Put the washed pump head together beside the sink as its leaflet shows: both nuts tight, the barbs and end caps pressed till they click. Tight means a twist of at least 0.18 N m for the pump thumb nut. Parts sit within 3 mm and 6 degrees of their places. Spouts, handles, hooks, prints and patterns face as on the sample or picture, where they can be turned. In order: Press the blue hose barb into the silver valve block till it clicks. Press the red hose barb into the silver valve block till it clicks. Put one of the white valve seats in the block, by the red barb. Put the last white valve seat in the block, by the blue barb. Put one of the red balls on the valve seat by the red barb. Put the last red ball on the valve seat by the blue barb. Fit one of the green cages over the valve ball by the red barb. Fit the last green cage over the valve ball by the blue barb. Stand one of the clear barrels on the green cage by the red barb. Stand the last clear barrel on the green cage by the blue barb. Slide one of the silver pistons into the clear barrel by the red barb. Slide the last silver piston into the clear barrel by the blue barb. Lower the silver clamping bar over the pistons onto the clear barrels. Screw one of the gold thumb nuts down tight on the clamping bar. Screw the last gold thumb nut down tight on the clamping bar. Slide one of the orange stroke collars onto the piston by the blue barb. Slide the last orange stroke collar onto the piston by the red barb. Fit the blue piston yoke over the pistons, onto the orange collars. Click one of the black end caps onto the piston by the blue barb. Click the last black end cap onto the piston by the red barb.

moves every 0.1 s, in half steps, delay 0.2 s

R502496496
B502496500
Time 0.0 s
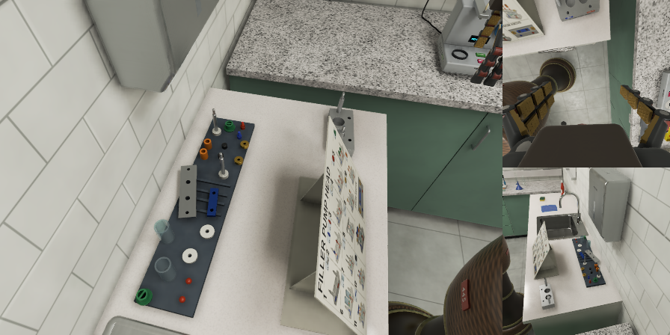C553 R628616408501600500533499595132e642482327

B506485500
B512471500
B517458500
B522448500
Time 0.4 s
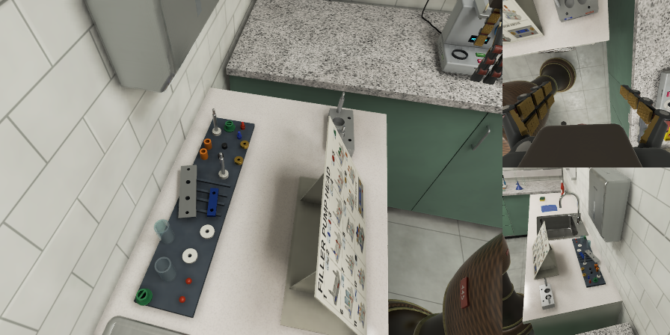C553 R628615411501600501533499595132e642482329

B524443500
B524442500
B521447500
B518457500
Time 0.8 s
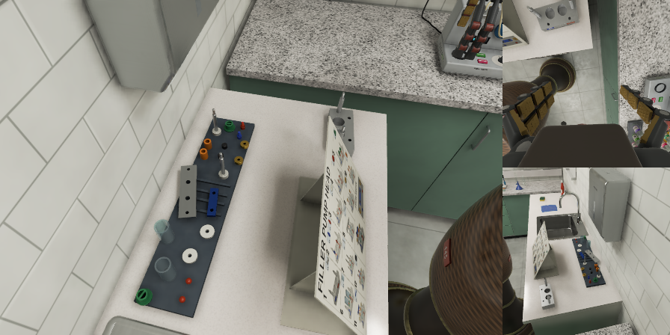C553 R627616435501600500533500595132e640482351

B512470500
B506485500
hold
hold
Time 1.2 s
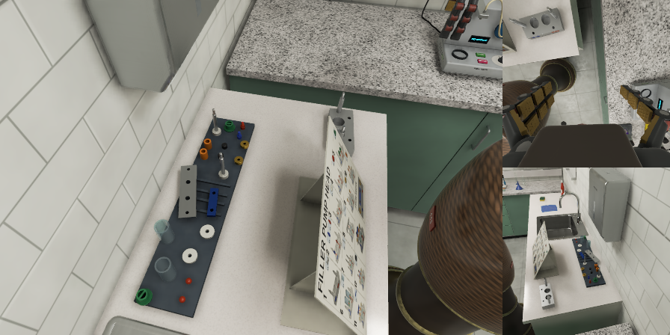C553 R626616452501600500533500595132e640482368

hold
hold
hold
hold
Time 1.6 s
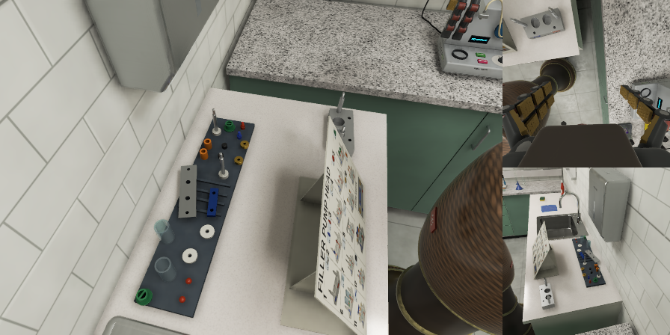C553 R626615451501600501533499595132e640482369

hold
hold
hold
hold
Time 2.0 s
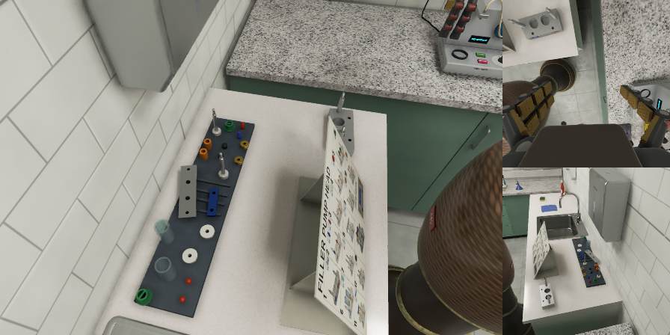C553 R626616452501600500533500595132e640482370

R488502496500500500460
R472510493500500500460
R445520484500504500460
R424526477500510500500
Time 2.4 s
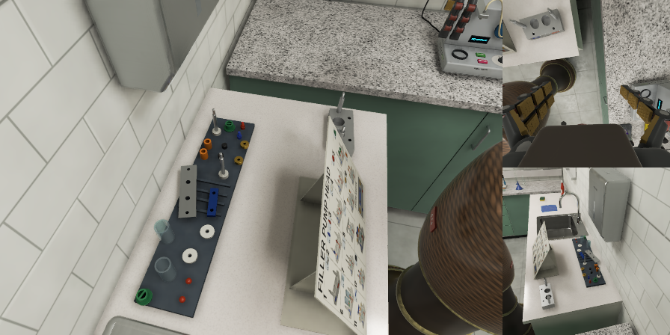C553 R624617451501600500533500595132e638482371

R406532473499516502500
R398536471501520503460
R395538472501522503460
R395538472501522503460
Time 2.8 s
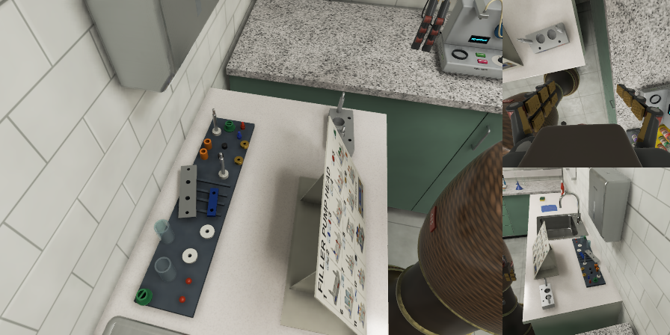C553 R609623447501600500540500592118e633484372

R395538472499522502460
R394538471499524502460
R393538473501524503460
R393538473501524503460
